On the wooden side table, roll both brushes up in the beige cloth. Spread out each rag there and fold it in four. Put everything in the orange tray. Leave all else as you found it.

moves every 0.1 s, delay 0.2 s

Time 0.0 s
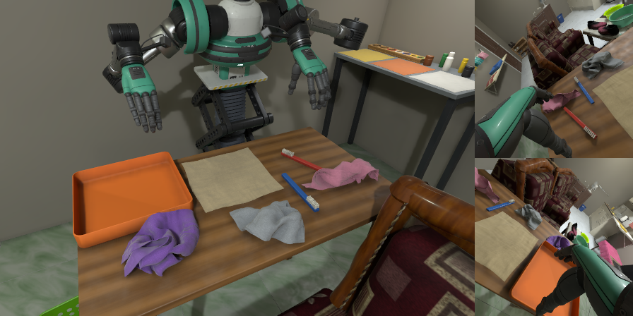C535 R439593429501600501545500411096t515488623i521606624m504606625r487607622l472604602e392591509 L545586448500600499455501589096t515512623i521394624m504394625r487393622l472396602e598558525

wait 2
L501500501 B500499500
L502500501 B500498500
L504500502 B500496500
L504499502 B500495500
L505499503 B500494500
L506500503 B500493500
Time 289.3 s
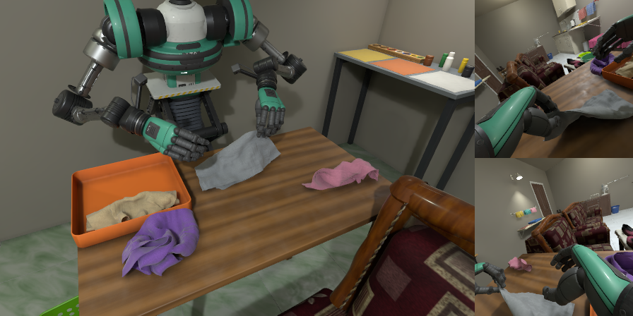C535 R473601412581550532545483412045t515517624i521577626m504577625r487578622l473579609e361606472 L515608441482593469472526592000t515458623i521444626m504443624r487448622l472446609e555598550

L498470486502496500500r500501500
L498470486502496500500l500501500
L498470487502496500500
L499470488501496501500
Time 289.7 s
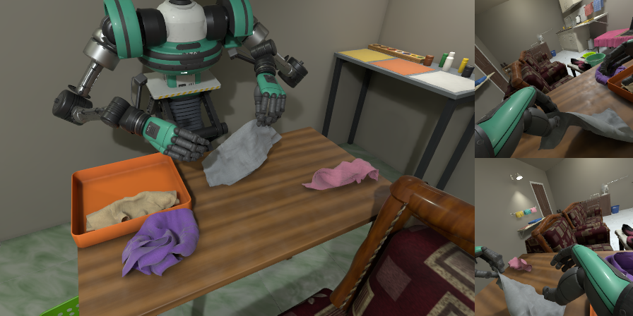C535 R473601412581550532545483412045t515517624i521577626m504577625r487578622l473579609e361606472 L514596435483594471466523591000t515458623i521444626m504444624r487449622l472446609e553597537

L500470488501497500500e499486473
L501471489501497500500
L501471491500497500500
L503470493500497500500
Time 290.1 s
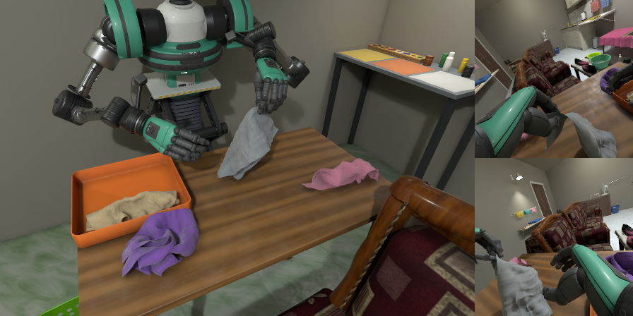C535 R473601412581550532545483412045t515517624i521577626m504577625r487578622l473579609e361606472 L514584431484595472462521590000t515458623i521444626m504444624r487449622l472447609e552592526

L503468495500498500500
L503467495500498500500
L504467496500498500500
L504469496500498500500
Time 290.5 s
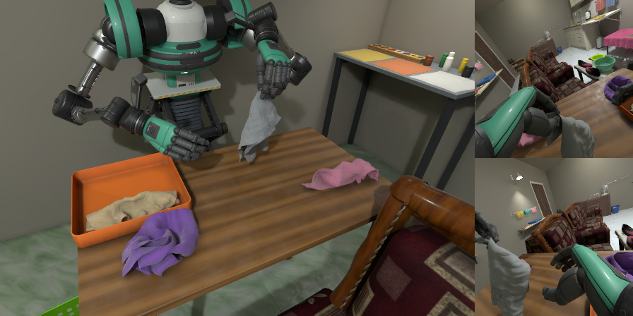C535 R473601412581550532545483412045t515517624i521577626m504577625r487578622l473579609e361606472 L515572428485595471459520589000t515458623i521444626m504444624r487449622l472447609e551586518

L504471497500498500500
L503475498
L503480499500499500500
L502488499
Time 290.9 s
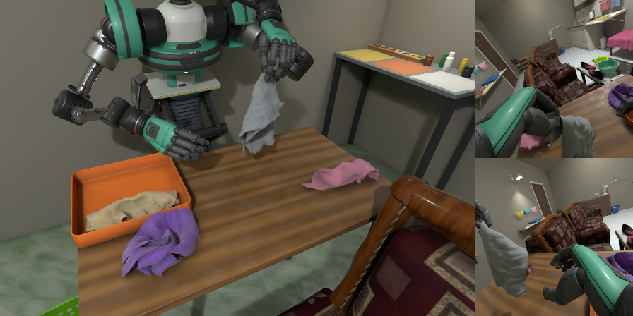C535 R473601412581549532545483412045t515517624i521577626m504577625r487578622l473579609e361606472 L516560427486595471457520588000t515458623i521444626m504444624r487449622l472447609e551579511

hold
hold
hold
hold
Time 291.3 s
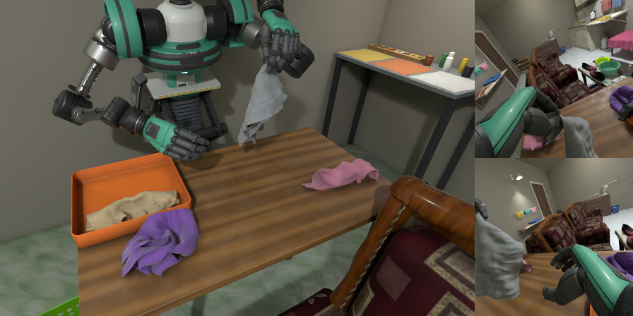C535 R473601412581550532545483412045t515517624i521577626m504577625r487578622l473579609e361606472 L517557426486595471456520588000t515458623i521444626m504444624r487449622l472447609e550577510

hold
hold
hold
hold
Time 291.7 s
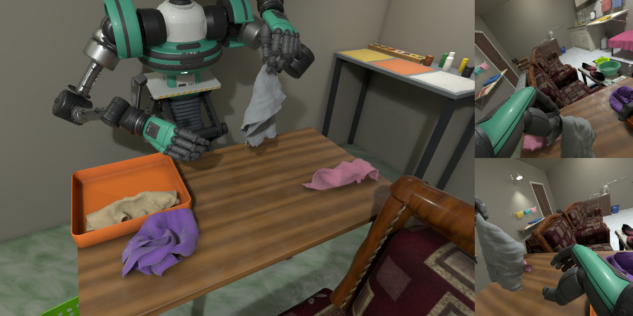C535 R473601412581550532545483412045t515517624i521577626m504577625r487578622l473579609e361606472 L517557426486595471456520588000t515458623i521444626m504444624r487449622l472447609e550577510

hold
hold
hold
hold
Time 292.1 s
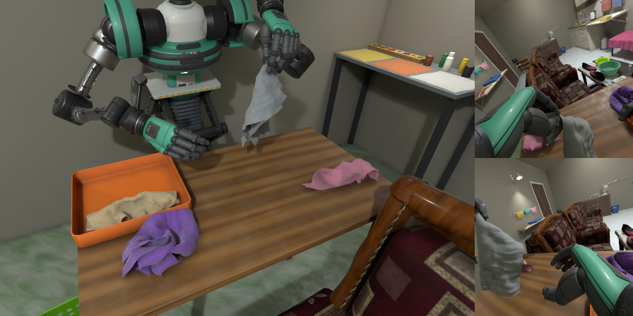C535 R473601412581550532545483412045t515517624i521577626m504577625r487578622l473579609e361606472 L517557426486595471456520588000t515458623i521444626m504444624r487449622l472447609e550577510

hold
hold
hold
hold
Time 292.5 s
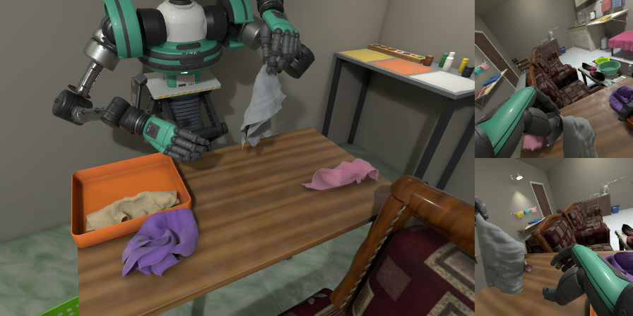C535 R473601412581550532545483412045t515517624i521577626m504577625r487578622l473579609e361606472 L517557426486595471456520588000t515458623i521444626m504444624r487449622l472447609e550577510

hold
hold
hold
hold
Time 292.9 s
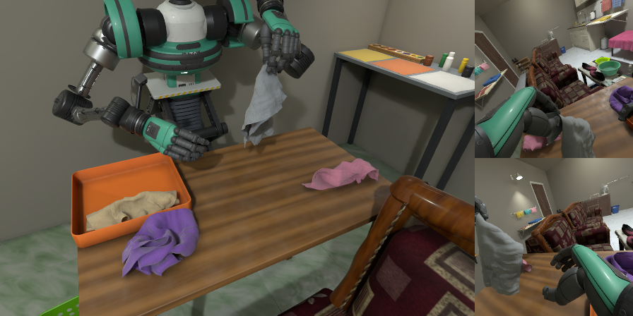C535 R473601412581550532545483412045t515517624i521577626m504577625r487578622l473579609e361606472 L517557426486595471456520588000t515458623i521444626m504444624r487449622l472447609e550577510

hold
hold
hold
hold
